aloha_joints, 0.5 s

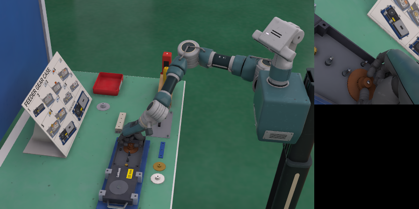R joints 91 22 -110 95 -131 64 -90, 599 19 31, 1 0 -100, 100 -1 1, 12, tips 17 27 107, 18 66 107, 6 43 74, -10 40 66, -21 39 60. Torso joints 688. Base. Camera 387 1287 1236, 7 -79 -60, -99 -11 3
[1.585, 0.388, -1.922, 1.659, -2.293, 1.120, -1.579, 0.13, 0.017, 0.027, 0.107, 0.018, 0.066, 0.107, 0.006, 0.043, 0.074, -0.010, 0.040, 0.066, -0.021, 0.039, 0.060, 0.688, 0.000, 0.000, 0.000]

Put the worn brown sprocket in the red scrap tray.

[1.584, 0.389, -1.922, 1.661, -2.293, 1.121, -1.578, 0.07, 0.017, 0.029, 0.106, 0.018, 0.059, 0.108, 0.006, 0.043, 0.074, -0.010, 0.040, 0.066, -0.021, 0.040, 0.060, 0.688, 0.000, 0.000, 0.000]
